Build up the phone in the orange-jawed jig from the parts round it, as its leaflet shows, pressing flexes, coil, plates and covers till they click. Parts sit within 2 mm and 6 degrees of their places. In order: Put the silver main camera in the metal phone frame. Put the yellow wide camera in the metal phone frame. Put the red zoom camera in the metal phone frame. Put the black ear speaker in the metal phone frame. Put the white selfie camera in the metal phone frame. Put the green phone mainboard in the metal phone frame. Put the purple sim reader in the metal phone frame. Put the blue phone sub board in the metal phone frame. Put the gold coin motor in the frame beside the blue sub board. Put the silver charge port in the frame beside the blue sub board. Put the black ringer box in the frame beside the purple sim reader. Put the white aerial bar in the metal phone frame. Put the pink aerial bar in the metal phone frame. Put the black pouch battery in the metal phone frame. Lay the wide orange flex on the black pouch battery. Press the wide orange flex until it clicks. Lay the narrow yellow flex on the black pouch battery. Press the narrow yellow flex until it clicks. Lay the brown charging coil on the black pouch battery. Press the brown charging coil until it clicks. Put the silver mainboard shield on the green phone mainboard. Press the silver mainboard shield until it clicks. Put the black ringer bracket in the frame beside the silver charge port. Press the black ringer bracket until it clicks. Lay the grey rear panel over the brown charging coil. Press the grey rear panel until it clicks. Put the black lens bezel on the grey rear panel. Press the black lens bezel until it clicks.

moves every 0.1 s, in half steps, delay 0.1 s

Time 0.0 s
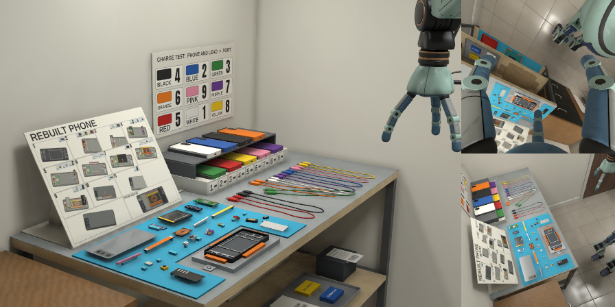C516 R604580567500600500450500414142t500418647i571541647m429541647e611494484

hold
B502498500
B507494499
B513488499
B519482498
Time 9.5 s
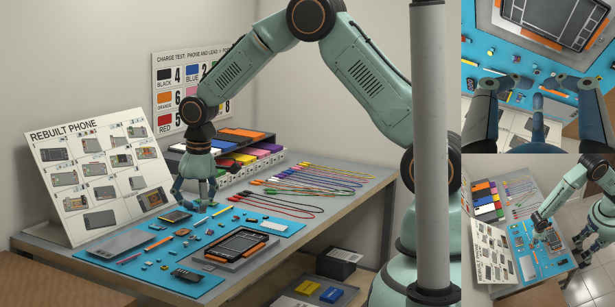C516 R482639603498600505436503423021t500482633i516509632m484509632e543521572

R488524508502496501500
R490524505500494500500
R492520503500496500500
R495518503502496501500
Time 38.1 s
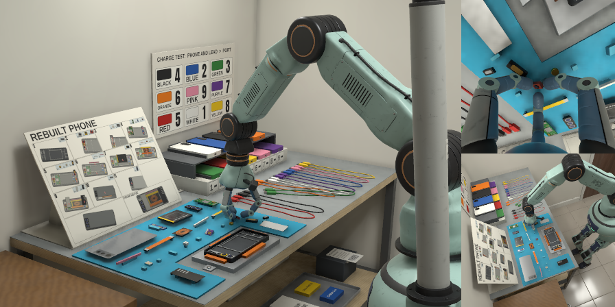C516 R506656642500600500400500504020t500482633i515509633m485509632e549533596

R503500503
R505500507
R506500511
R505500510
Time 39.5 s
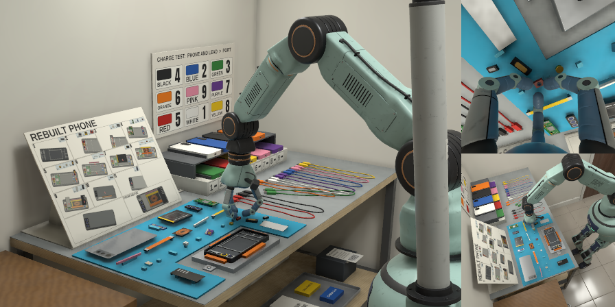C516 R507656644500600500400500503020t500482633i515509633m485509632e550533597

R501480498500474500500t500504498i496497497m504497497
R500484500500460500500t500501500i499500500m500499500
R500486500500448500500t500504498i495497497m505497497
R500488500500440500500t500499501i501501501m499501501
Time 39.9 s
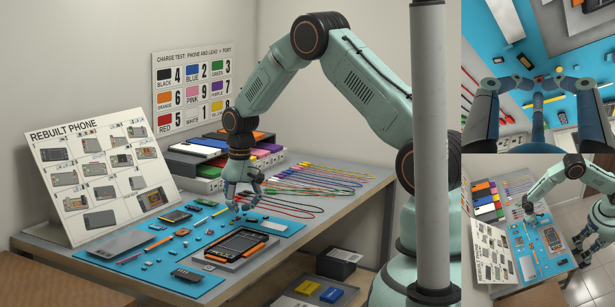C516 R507651644499600500402499479015t500484632i513508632m486507631e551530596

R500488500500438500500t500502499i497498498m503498499
R500490500500436500500t500499501i502501502m498501502
R500490500500440500500t500499501
R500492500500446500500
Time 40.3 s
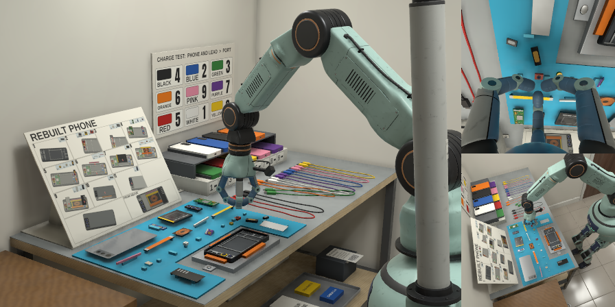C516 R507649644499600499423499436013t500485632i512507632m487507632e552529595

R498494499500454500500
R498498499500466500500
R498500499500482500500
hold
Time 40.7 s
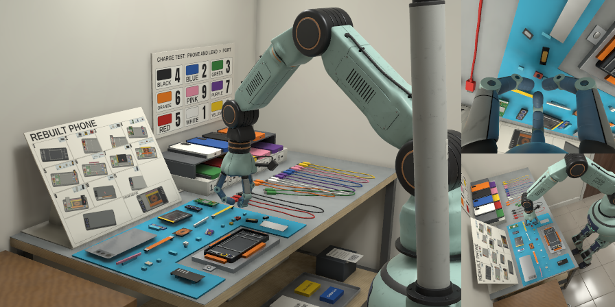C516 R507648643500600499446499416015t500484633i513508633m486508632e552529595

hold
hold
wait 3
R500514500
R500526500
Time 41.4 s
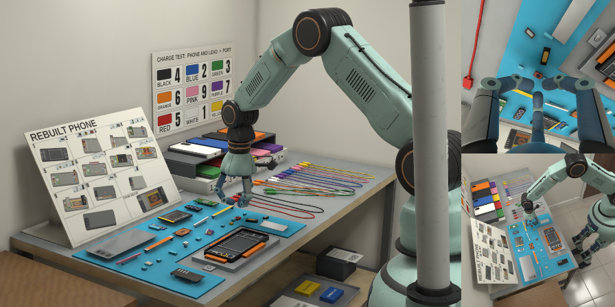C516 R507648643499600499447499415015t500484633i513508633m486508632e551530595

R500530500501500498500
R500526500
R500522500
R500520500
